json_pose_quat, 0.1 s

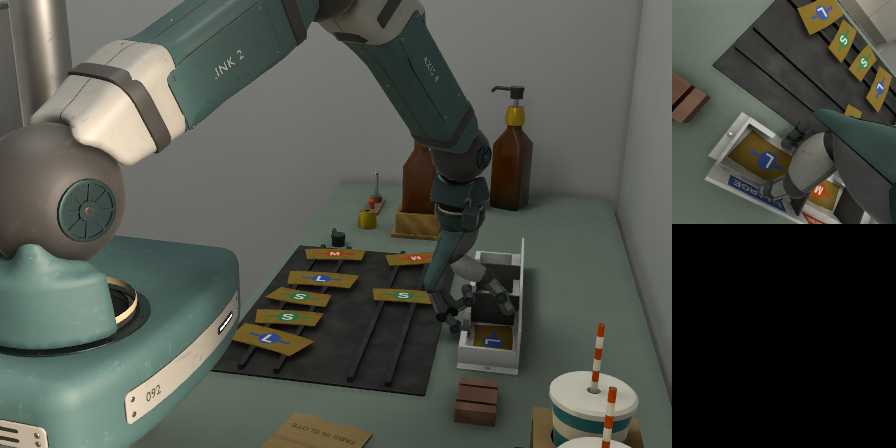R 348 514 34, 63 2 -78, -77 9 -62, 39, tips 15 8 125, 16 81 125, 6 43 74. Base. Camera 457 -524 526, -28 90 -33, 96 29 0
{"arm": {"position": [0.348, 0.514, 0.034], "rotation": [0.254, -0.637, 0.695, -0.217], "gripper": 0.039, "thumb": [0.015, 0.008, 0.125], "index": [0.016, 0.081, 0.125], "middle": [0.006, 0.043, 0.074]}, "base": [0.000, 0.000, 0.000]}

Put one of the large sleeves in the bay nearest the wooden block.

{"arm": {"position": [0.347, 0.514, 0.032], "rotation": [0.253, -0.638, 0.694, -0.218], "gripper": 0.046, "index": [0.015, 0.096, 0.124]}}
